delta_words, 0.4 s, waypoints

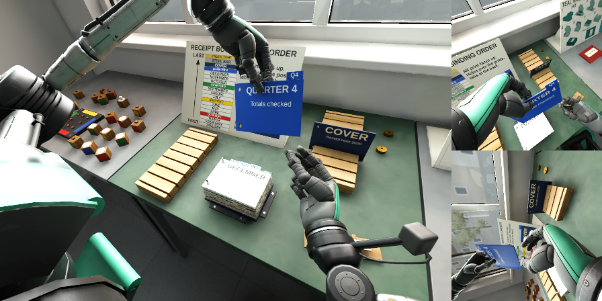R 99 299 278, -45 -36 82, 60 55 58, 19, tips 15 30 124, 24 64 125, 6 63 125, -10 40 66, -22 39 59. L 48 209 392, 18 84 -51, -62 -31 -72, 0, tips 16 -39 124, 23 -53 125, 9 -51 125, -10 -43 56, -22 -42 51. Base. Head 38 36. Camera 1240, -8 70 71, 99 12 0

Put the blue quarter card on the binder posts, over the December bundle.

R right 15 up 14 away 3 tipaway 9 ccw 2 tipright 5 open 1t500500500i500499500m500500500r500500500l500500500 L right 0 open 1t499479491i498508497m496511494r500501500l500500500 B500500500
